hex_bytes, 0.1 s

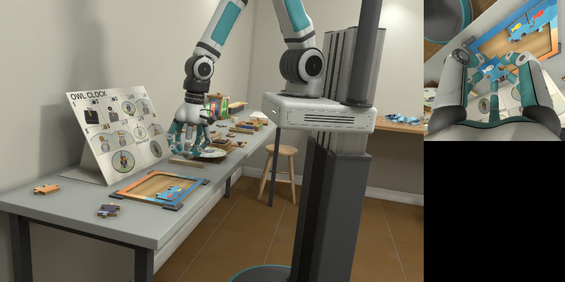R -61 279 1027, -10 99 -3, -96 -9 27, 50, tips 0 -34 146, 30 -10 147, 19 27 146, -19 27 146, -30 -10 147. Base. Camera 388, 1 23 97, 100 -6 0

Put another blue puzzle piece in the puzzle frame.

89B7F48C083F7CF826B50800800800800800800800800800800800800800800800800800800
